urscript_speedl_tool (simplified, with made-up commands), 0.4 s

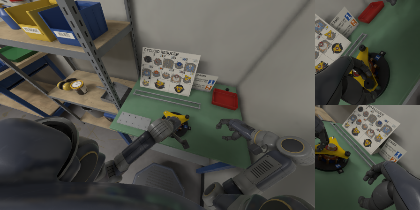R 329 517 204, -24 97 11, -22 -16 96, 36, tips 15 21 124, 23 73 125, 6 72 125, -10 40 66, -22 39 59. L 88 568 231, 0 100 0, -61 0 -79, 36, tips 15 -21 124, 24 -72 125, 6 -72 125, -10 -40 66, -21 -39 59. Base. Head 16 54. Camera 643, 0 81 59, 100 0 0

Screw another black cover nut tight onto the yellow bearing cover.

right: speedl(in_tool([0.000, 0.000, 0.000, 0.00, 0.00, 0.00]), a=5)
right: rq_move(159)
right: set_thumb([0.000, 0.000, 0.000])
right: set_index([0.000, 0.000, 0.000])
right: set_middle([0.000, 0.000, 0.000])
right: set_ring([0.000, 0.000, 0.000])
right: set_little([0.000, 0.000, 0.000])
left: speedl(in_tool([0.000, 0.000, 0.000, 0.00, 0.00, 0.00]), a=5)
left: rq_move(186)
left: set_thumb([0.000, -0.013, 0.000])
left: set_index([-0.001, 0.016, 0.001])
left: set_middle([0.001, 0.011, 0.000])
left: set_ring([0.000, 0.000, 0.000])
left: set_little([0.000, 0.000, 0.000])
set_base([0.000, 0.000, 0.000])
set_head([0.00, 0.00])
